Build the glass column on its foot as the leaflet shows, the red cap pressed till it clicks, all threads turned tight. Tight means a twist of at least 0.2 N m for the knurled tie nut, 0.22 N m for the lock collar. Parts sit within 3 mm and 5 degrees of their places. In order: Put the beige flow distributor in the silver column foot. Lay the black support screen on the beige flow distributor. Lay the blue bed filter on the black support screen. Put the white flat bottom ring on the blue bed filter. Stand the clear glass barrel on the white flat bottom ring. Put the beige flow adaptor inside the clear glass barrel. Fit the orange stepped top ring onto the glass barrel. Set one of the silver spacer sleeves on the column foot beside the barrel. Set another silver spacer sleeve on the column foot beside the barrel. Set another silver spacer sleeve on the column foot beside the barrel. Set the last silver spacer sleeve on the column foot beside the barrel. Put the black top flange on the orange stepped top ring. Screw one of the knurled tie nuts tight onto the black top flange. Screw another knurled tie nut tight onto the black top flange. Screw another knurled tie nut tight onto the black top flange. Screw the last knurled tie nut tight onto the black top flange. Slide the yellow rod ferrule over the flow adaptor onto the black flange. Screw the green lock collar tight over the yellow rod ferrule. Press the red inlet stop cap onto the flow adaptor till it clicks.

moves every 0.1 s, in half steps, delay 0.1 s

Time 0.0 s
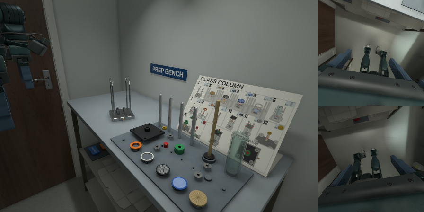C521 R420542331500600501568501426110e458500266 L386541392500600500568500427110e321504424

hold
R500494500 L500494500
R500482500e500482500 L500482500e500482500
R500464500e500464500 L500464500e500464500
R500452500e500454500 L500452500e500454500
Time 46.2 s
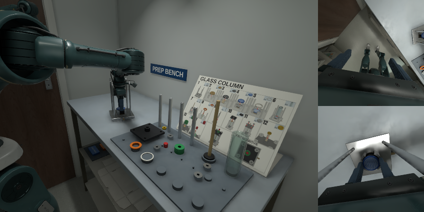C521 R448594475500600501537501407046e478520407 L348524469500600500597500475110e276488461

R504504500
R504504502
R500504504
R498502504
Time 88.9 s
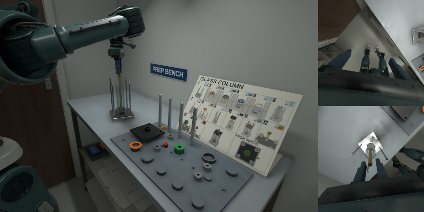C521 R448539473500600501499501400028e477487403 L348524469500600500597500475110e276488461

R530482427500480500500
R537526411500474500500
R537552411500474500500
R533564415498474500500
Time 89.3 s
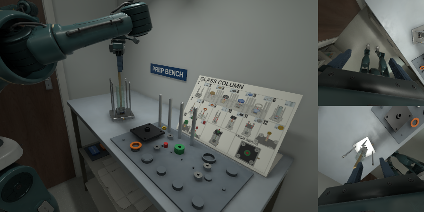C521 R454537458500600502514502401054e484486390 L348524469500600500597500475110e276488461

R531568417498472500500
R531568417500472500500
R531570417500474500500
R531570417498474500500
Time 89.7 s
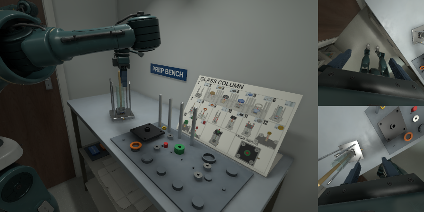C521 R461552441500600502533502406062e491496372 L348524469500600499597500475110e276488461

R531568419498472500500
R531568419500472500500
R531568419500474498500
R531568419500474498500
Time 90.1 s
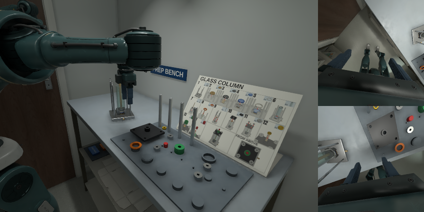C521 R469566423500600502551502414062e492507353 L348524469500600499597500475110e276488461

R531568419498472500500e473540407
R531568419498472500500e467538409
R531566421500474500500e461530415
R529562423500474500500e460520425
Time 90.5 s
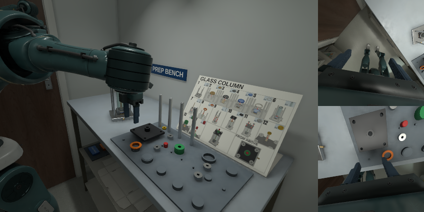C521 R476581406500600501567501426062e486515333 L348524469500600499597500475110e276488461

R526554431500478498500e462514439
R520542447500482498500e471508457
R513528466500488500500e481502475
R507516482e490502486
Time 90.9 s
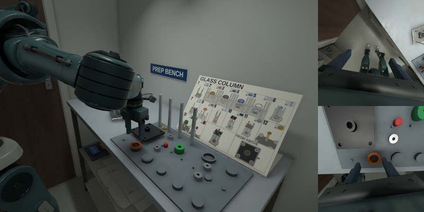C521 R481591393501600502578500437062e479519319 L348524469500600500597500475110e276488461

R504506494498498500500e498502496
hold
hold
R500500500
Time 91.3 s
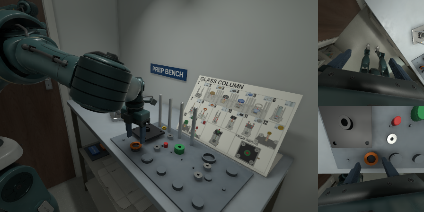C521 R481593392501600501579500439062e477519318 L348524469500600500597500475110e276488461

R500504500
R500510500
R500518500e508484506
R502528500e514474514
R502530500e515478518
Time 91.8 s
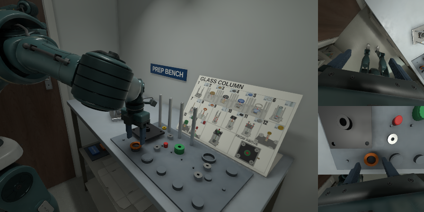C521 R481595391501600501579500438062e478518319 L348524469500600500597500475110e276488461

R500524500e510486514
R500514500e506490506
Re502496502
hold
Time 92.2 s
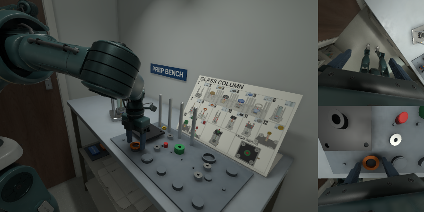C521 R482600391501600501579500439062e481514322 L348524469500600500597500475110e276488461

hold
R500500500500500500496
hold
R500500500500500500496
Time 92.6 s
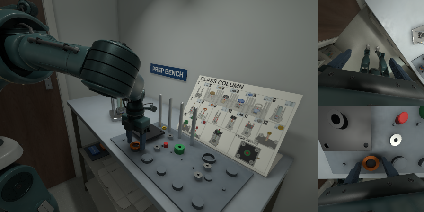C521 R482600391501600501579500439058e481514322 L348524469500600500597500475110e276488461

hold
R500500500500500500496
hold
R500500500500500500496
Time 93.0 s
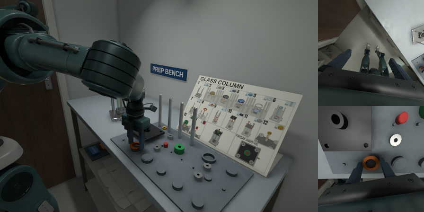C521 R482600392501600501579500439050e481514322 L348524469500600500597500475110e276488461

hold
R500500500500500500496
hold
R500500500500500500496
R500500500500500500505
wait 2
R500490500
R498476500
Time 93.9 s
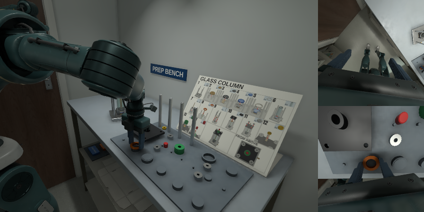C521 R482600392501600501579500439046e481514322 L348524469500600500597500475110e276488461

R496452506
R493436518
R483428545500502500500
R474430569500504500500
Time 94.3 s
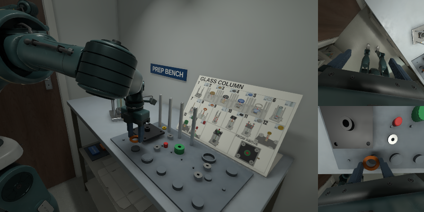C521 R481591393501600501579500438046e480514320 L348524469500600500597500475110e276488461

R469434581500504500500
R469436583500504500500
R467434585500504500500
R467434585500504500500
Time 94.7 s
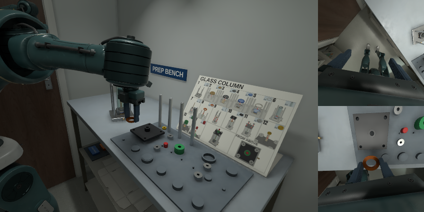C521 R475576409501600501577500436046e487512334 L348524469500600500597500475110e276488461

R467436583500504500500
R469436585500504500500
R469438583500504500500
R469436585e499460596
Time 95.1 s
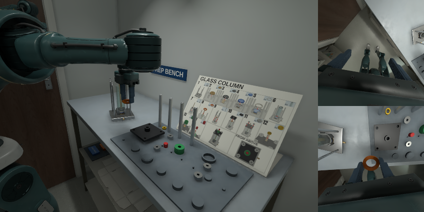C521 R467562427501600501575500434046e492507355 L348524469500600500597500475110e276488461

R467436585502504500500
R469434585502504500500
R467436583500504502500
R467436583500504500500
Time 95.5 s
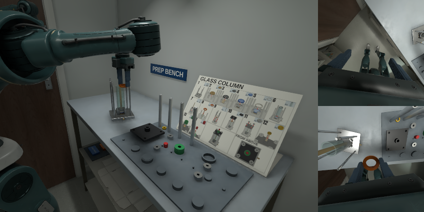C521 R460549445501600501573500432046e491499375 L348524469500600500597500475110e276488461

R467438585500504500500
R469442585502504500500
R469464581
R472488573500502500500
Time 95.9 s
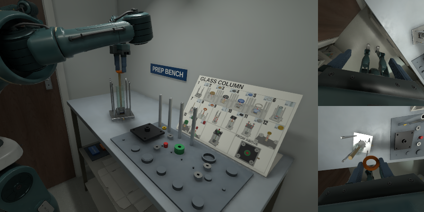C521 R453536463500600501571501430046e484491394 L348524469500600500597500475110e276488461

R480506553500502500500e470490547
R489508532
R496506512
hold
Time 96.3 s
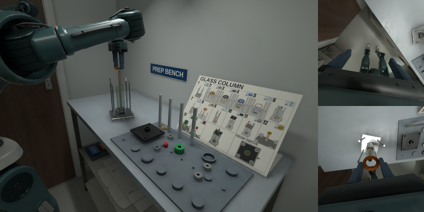C521 R448535474500600500570500429046e477489404 L348524469500600500597500475110e276488461

hold
R500500500
R500502500
R500510500
R500522500
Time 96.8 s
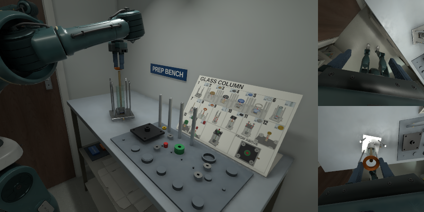C521 R448535475500600501570501429046e477489405 L348524469500600500597500475110e276488461

R500544500
R500564500
R502570500
R502568500
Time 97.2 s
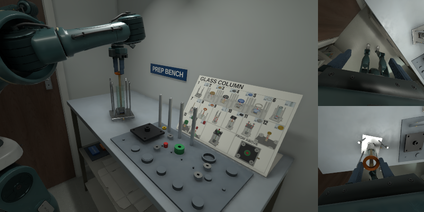C521 R448544475500600501570501429046e478492405 L348524469500600500597500475110e276488461

R500556500
R500540500
R500526500
R498520500
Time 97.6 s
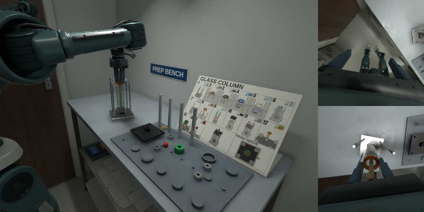C521 R448556475500600501570501429046e479498405 L348524469500600500597500475110e276488461

R500512500
R500504500
hold
hold
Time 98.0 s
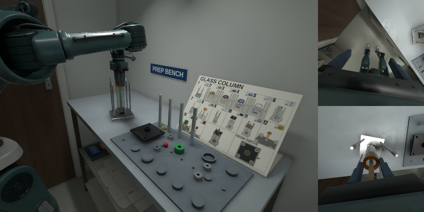C521 R448559475500600501570501429046e479499405 L348524469500600500597500475110e276488461

R500500500500500500516
hold
hold
hold
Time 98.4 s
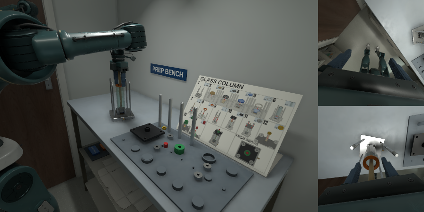C521 R448559475500600501570501429062e479499405 L348524469500600500597500475110e276488461

R500494500
R500482500
R500462500
R500440500e496470498
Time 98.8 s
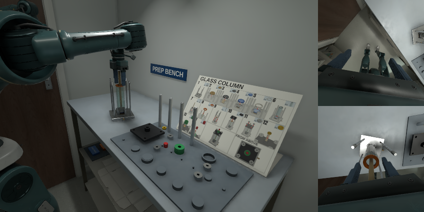C521 R448556475500600501570501429062e479498405 L348524469500600500597500475110e276488461

R500416500e494460496
R500400500
R518414487
R551452468
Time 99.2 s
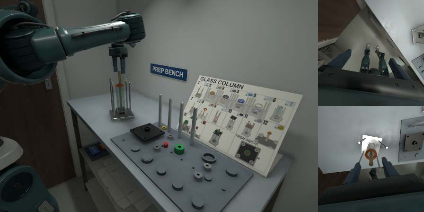C521 R448538475500600501570501429062e478491404 L348524469500600500597500475110e276488461

R578492451500502500496
R588518443
R590532441500500500496
R588538443
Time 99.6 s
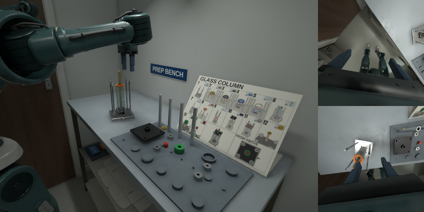C521 R465537464500600501570501428054e484492393 L348524469500600500597500475110e276488461

R588540445498500500496e526524429
R588542445e520520433
R588540445500500498496
R588542443
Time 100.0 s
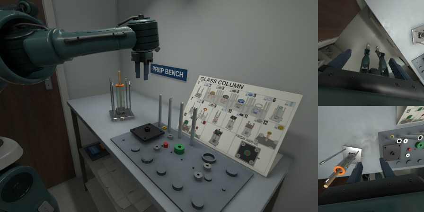C521 R484545453500600501570501429046e490497379 L348524469500600499597500475110e276488461

R582538447500500500496
R573534454
R555524466500500500496
R537516477
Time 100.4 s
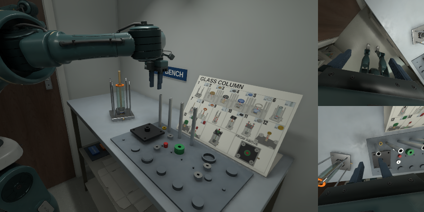C521 R500553442500600501570501429038e492503367 L348524469500600500597500475110e276488461

R520508487
R508504496
hold
hold
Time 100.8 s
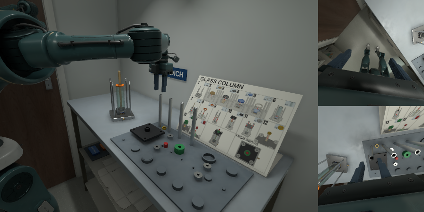C521 R504555440500600501570501429038e492504364 L348524469500600500597500475110e276488461

hold
R502506500
R506516502
R506526502
R504532502
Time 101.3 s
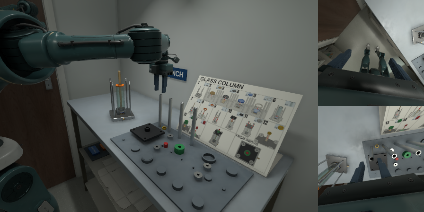C521 R505556440500600501570501429038e492504364 L348524469500600500597500475110e276488461

R504534500
R502534498
R500534500
R500534500
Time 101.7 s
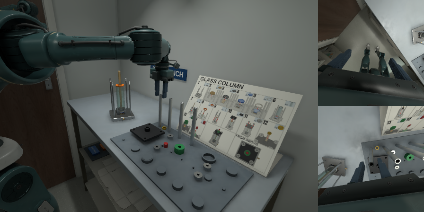C521 R505563440500600501570501429038e492505365 L348524469500600500597500475110e276488461

R500528500
R500522500
hold
hold
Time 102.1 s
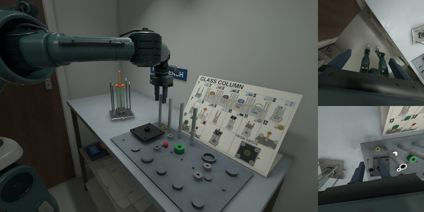C521 R505569440500600501570501429038e492507365 L348524469500600500597500475110e276488461

hold
R500500500500500500462
hold
hold
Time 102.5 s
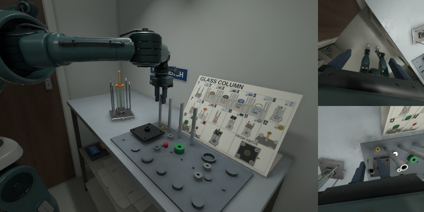C521 R505570440500600501570501429030e492507365 L348524469500600500597500475110e276488461

hold
hold
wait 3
R500488500
R500474500
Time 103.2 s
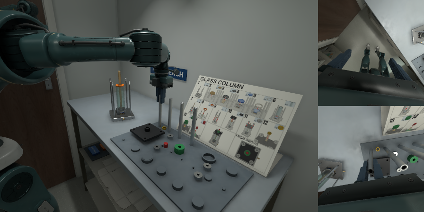C521 R505570440500600501570500429015e492507365 L348524469500600500597500475110e276488461

R500448502
R494426506
R475418523e497472518
R455420543
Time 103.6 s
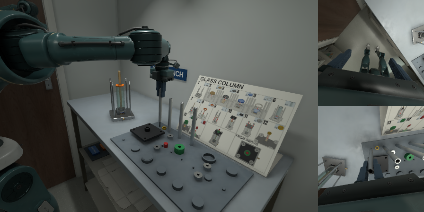C521 R505560440500600501570501429015e492505365 L348524469500600500597500475110e276488461

R440426558
R432436566
R430438568
R430438568
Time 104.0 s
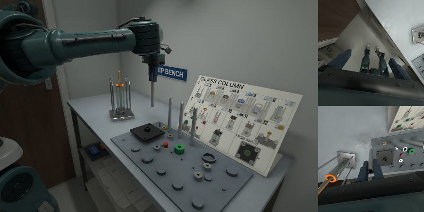C521 R493544451500600501570500429015e491498376 L348524469500600500597500475110e276488461

R430438568
R430440568
R430440568
R430440568
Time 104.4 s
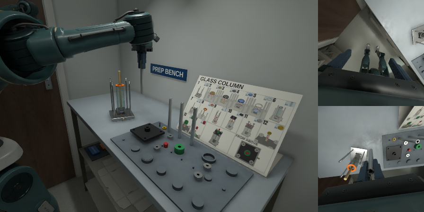C521 R478531466500600501570501429015e485491391 L348524469500600500597500475110e276488461

R432438568
R432440566e438460570
R436452560e438466560
R446468552
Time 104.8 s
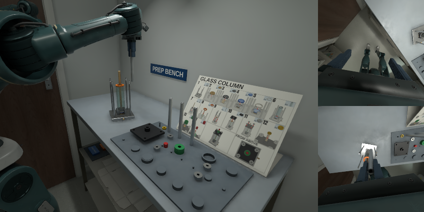C521 R463518480500600501570501429015e473484407 L348524469500600500597500475110e276488461

R461486539
R477500525
R490506512
hold
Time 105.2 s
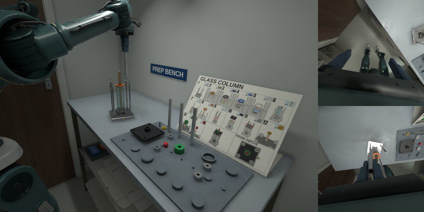C521 R454515489500600501570501429015e464481416 L348524469500600500597500475110e276488461

R500500500
hold
hold
R500504500
R500510500
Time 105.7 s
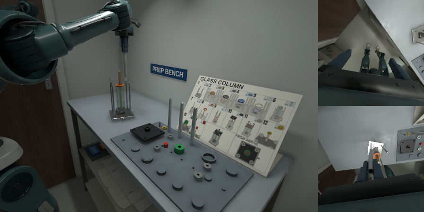C521 R454515489500600501570501429015e464481416 L348524469500600500597500475110e276488461

R500512500
R500512500
R500510500
R500510498
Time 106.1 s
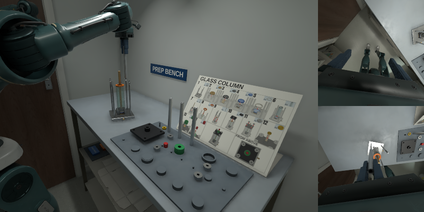C521 R454518489500600501570501429015e464482416 L348524469500600500597500475110e276488461

R500506498
hold
hold
R498512502
R500526500
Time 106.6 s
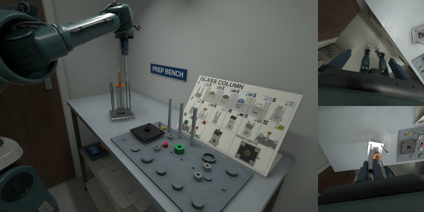C521 R454519489500600501570501429015e465483416 L348524469500600500597500475110e276488461

R500550500
R500572500
R502590500
R502598500
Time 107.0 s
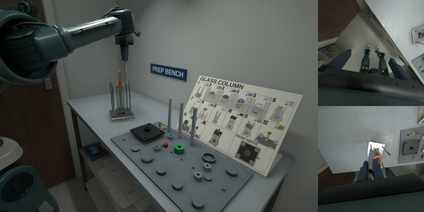C521 R454529489500600501570501429015e468487415 L348524469500600500597500475110e276488461

R500602500
R500600500
R500594500e508532498
R500584500
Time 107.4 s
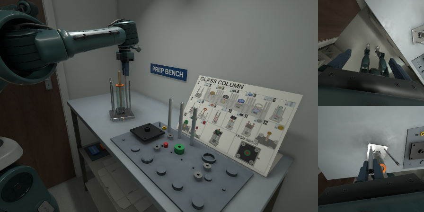C521 R454550489500600501570501429015e471497415 L348524469500600500597500475110e276488461

R500564500
R500546500
R500530500
R500522500
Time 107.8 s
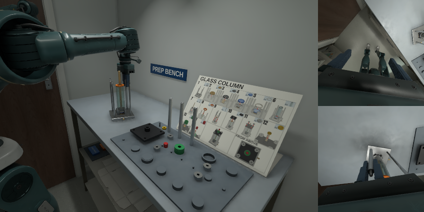C521 R454564489500600501570501429015e472502415 L348524469500600500597500475110e276488461

hold
R500502500
hold
hold
R500500500500500500515
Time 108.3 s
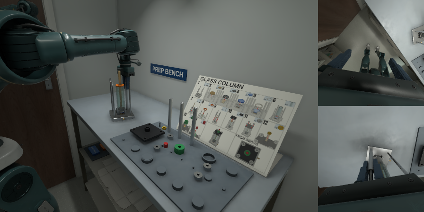C521 R454567489500600501570501429015e472503415 L348524469500600500597500475110e276488461

hold
hold
hold
R500494500
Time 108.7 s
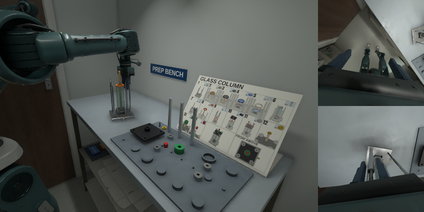C521 R454567489500600501570501429030e472503415 L348524469500600500597500475110e276488461

R500484500
R500466500
R500446500
R500424500
